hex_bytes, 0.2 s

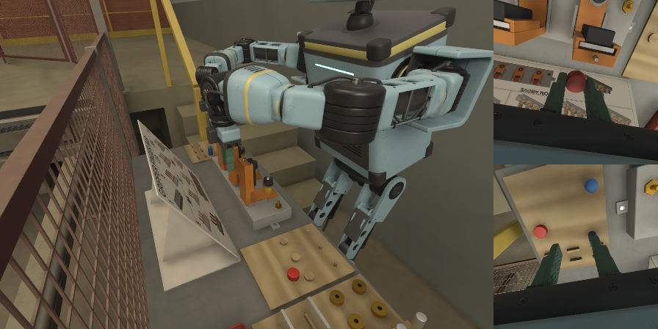R -158 435 1027, 0 100 0, 40 0 -92, 42. L -67 375 621, 2 100 0, 39 -1 -92, 26. Base. Camera 546, -2 52 85, 100 4 0

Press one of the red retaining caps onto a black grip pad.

81962691F8008008009F58B360F701800800800FFF800800800
